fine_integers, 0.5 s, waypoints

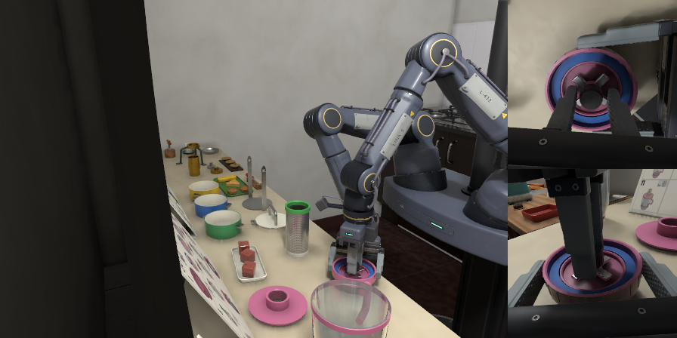R 453 87 44, 62 77 -14, 78 -63 0, 103. L 456 93 61, 0 0 -100, -78 -62 0, 34. Base. Camera 937 769 572, -30 -90 -31, -94 33 -3
45286,8734,4407,-18206,-8711,-15808,10329,45573,9251,6129,-28283,13605,21,3361,0,0,0

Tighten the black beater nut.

45278,8713,4399,-18214,-8724,-15810,9475,45586,9290,6141,-31202,3707,87,0,-11,23,1
